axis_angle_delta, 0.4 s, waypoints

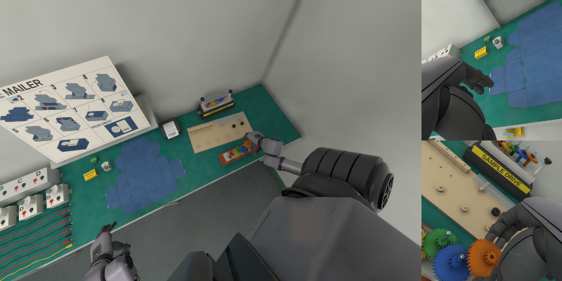R 224 -425 898, 0 2 -100, 92 -39 0, 47, tips 16 15 125, 23 76 126, 5 76 125, -12 43 55, -28 40 51. L 381 348 1005, 0 0 -100, -100 0 0, 96, tips 15 12 123, 26 -105 124, 5 -106 125, -16 -106 122, -40 -102 103. Base. Camera 197 -42 1729, 24 -27 -93, -74 -67 0

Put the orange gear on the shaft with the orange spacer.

right position: 0.0 0.0 -1.0; gripper: 3.2; thumb: 0.0 1.1 -0.1; index: 0.0 -0.6 -0.1; middle: 0.0 -0.7 -0.1; ring: 0.0 0.0 0.0; little: 0.0 0.0 0.0
base: 0.0 0.0 0.0
